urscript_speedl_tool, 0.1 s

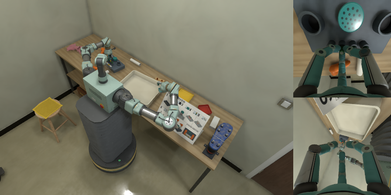R 172 1124 1120, -33 64 69, -91 -3 -41, 26, tips 0 -21 147, 18 10 147, -19 11 146. L -373 1332 1742, -2 100 2, 95 2 -32, 8, tips 0 11 145, 11 -7 146, -10 -6 146. Base. Camera 1429, 4 75 66, 100 -5 0

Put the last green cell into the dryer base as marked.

speedl(in_tool([0.004, 0.001, -0.005, 0.00, 0.00, 0.00]), a=5) # right
rq_move(208) # right
set_thumb([0.000, 0.000, 0.000]) # right
set_index([0.000, 0.000, 0.000]) # right
set_middle([0.000, 0.000, 0.000]) # right
speedl(in_tool([0.000, 0.000, 0.000, 0.00, 0.00, 0.00]), a=5) # left
rq_move(234) # left
set_thumb([0.000, 0.000, 0.000]) # left
set_index([0.000, 0.000, 0.000]) # left
set_middle([0.000, 0.000, 0.000]) # left
set_base([0.000, 0.000, 0.00])
